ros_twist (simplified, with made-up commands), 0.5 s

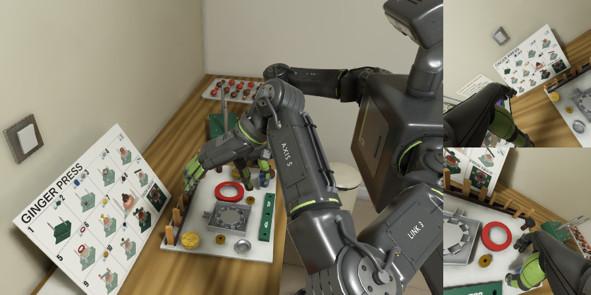R 373 -142 70, -1 0 -100, 83 -55 -1, 53, tips 15 13 125, 24 81 125, 6 81 125, -10 40 66, -22 39 59. L 449 197 307, 0 0 -100, -100 0 0, 96, tips 15 12 123, 21 -106 124, 4 -106 125, -13 -107 122, -28 -104 102. Base. Camera 385 726 736, 9 -84 -54, -99 -11 -1

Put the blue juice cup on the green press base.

right_twist: {linear: {x: -0.023, y: -0.026, z: 0.007}, angular: {x: 0.01, y: -0.02, z: -0.20}}
right_gripper: {position: 0.053}
right_thumb: {thumb_x: 0.000, thumb_y: 0.000, thumb_z: 0.000}
right_index: {index_x: 0.000, index_y: 0.000, index_z: 0.000}
right_middle: {middle_x: 0.000, middle_y: 0.000, middle_z: 0.000}
right_ring: {ring_x: 0.000, ring_y: 0.000, ring_z: 0.000}
right_little: {little_x: 0.000, little_y: 0.000, little_z: 0.000}
left_twist: {linear: {x: 0.000, y: 0.000, z: 0.000}, angular: {x: 0.00, y: 0.00, z: 0.00}}
left_gripper: {position: 0.096}
left_thumb: {thumb_x: 0.000, thumb_y: 0.000, thumb_z: 0.000}
left_index: {index_x: 0.000, index_y: 0.000, index_z: 0.000}
left_middle: {middle_x: 0.000, middle_y: 0.000, middle_z: 0.000}
left_ring: {ring_x: 0.000, ring_y: 0.000, ring_z: 0.000}
left_little: {little_x: 0.000, little_y: 0.000, little_z: 0.000}
cmd_vel: {linear: {x: 0.000, y: 0.000}, angular: {z: 0.000}}
